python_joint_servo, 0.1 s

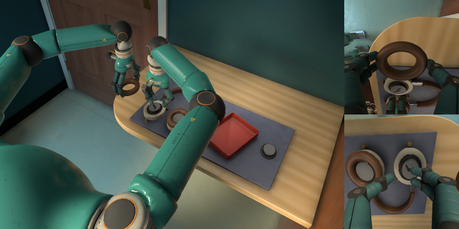R joints 124 36 -81 68 99 -89 -27, 595 -17 84, 0 0 -100, 8 100 0, 30, tips 0 -23 143, 12 24 145, -12 24 145. L joints 117 50 -73 74 -85 93 44, 613 128 89, 0 -1 -100, 100 -9 0, 87, tips 0 54 145, 12 -50 147, -12 -50 147. Torso joints 352. Base. Camera -68 -395 816, 62 30 -72, 46 -89 2
right.servo_j([2.159, 0.635, -1.409, 1.186, 1.727, -1.561, -0.469])
right.gripper.move(0.030)
right.move_thumb(0.000, -0.023, 0.143)
right.move_index(0.012, 0.024, 0.145)
right.move_middle(-0.012, 0.024, 0.145)
left.servo_j([2.040, 0.878, -1.281, 1.291, -1.488, 1.619, 0.777])
left.gripper.move(0.087)
left.move_thumb(0.000, 0.054, 0.145)
left.move_index(0.012, -0.050, 0.147)
left.move_middle(-0.012, -0.050, 0.147)
torso.move(0.352)
base.move(0.000, 0.000, 0.000)

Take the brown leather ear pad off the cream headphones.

right.servo_j([2.152, 0.580, -1.413, 1.133, 1.720, -1.537, -0.470])
right.gripper.move(0.050)
right.move_thumb(0.000, -0.035, 0.145)
right.move_index(0.012, 0.032, 0.147)
right.move_middle(-0.012, 0.034, 0.147)
left.servo_j([2.040, 0.874, -1.283, 1.288, -1.489, 1.620, 0.777])
left.gripper.move(0.072)
left.move_thumb(0.000, 0.017, 0.141)
left.move_index(0.012, -0.020, 0.144)
left.move_middle(-0.012, -0.022, 0.144)
